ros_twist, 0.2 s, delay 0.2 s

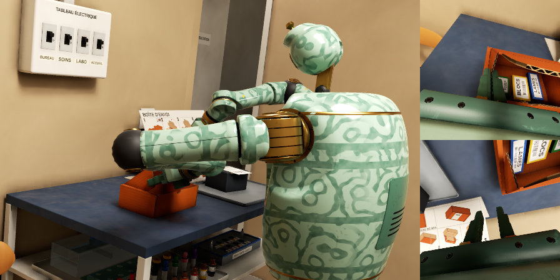R 551 -130 1044, 53 1 -85, -1 100 0, 26. L 497 113 984, 87 1 -49, 1 -100 -2, 2. Base. Camera -373 1201 1317, 53 -84 -14, -83 -55 12

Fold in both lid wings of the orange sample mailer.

right_twist: {linear: {x: 0.115, y: 0.194, z: -0.112}, angular: {x: 0.00, y: 0.21, z: 0.00}}
right_gripper: {position: 0.075}
left_twist: {linear: {x: -0.005, y: 0.001, z: -0.011}, angular: {x: 0.01, y: -0.14, z: 0.01}}
left_gripper: {position: 0.000}
cmd_vel: {linear: {x: 0.000, y: 0.000}, angular: {z: 0.00}}
